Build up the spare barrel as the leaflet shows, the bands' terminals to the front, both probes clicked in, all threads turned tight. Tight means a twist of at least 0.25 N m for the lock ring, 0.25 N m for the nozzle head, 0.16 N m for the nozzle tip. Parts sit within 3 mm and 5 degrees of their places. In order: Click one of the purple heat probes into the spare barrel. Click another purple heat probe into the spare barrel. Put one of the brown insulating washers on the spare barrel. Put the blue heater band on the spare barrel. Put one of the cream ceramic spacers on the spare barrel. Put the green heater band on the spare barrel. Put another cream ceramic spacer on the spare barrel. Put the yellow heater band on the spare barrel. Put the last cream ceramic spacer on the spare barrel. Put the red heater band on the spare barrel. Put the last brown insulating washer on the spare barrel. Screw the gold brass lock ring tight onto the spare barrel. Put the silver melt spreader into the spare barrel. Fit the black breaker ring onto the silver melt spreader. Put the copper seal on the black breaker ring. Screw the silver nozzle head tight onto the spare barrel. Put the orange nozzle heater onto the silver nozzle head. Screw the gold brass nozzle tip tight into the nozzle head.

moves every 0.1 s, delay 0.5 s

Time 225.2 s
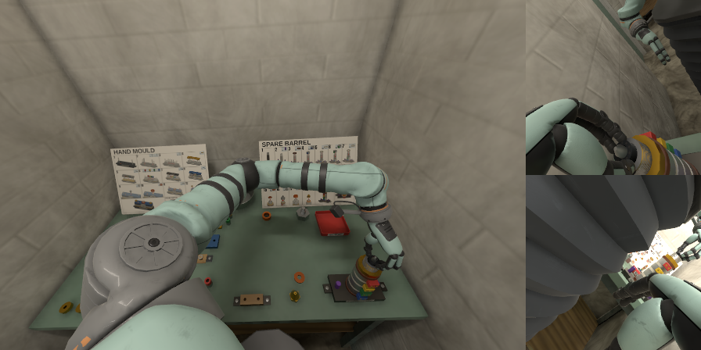C538 R553655220498593536480464591080t513490603i518589604m503590605e515601132 L562611304500600500448500585017t513477604i520447605m505448605e482573343 E545536

hold
Lt501493499i499505499m500502500
Lt500498500i500502500m500501500
Lt500501500i500499500m500499500
Li500498500m500498500
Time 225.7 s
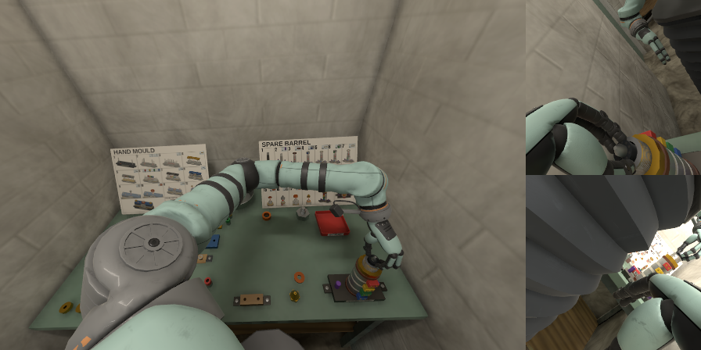C538 R553655220498593536480464591080t513490603i518589604m503590605e515601132 L562611304500600500448500585017t513477604i520447605m505448605e482573343 E545536

Lt500501500i500497500m500498500
Lt500502500i500496500m500497500
Lt500506500i500491500m500493500
Li500490500m500493500
Lt500503500i500493500m500493500
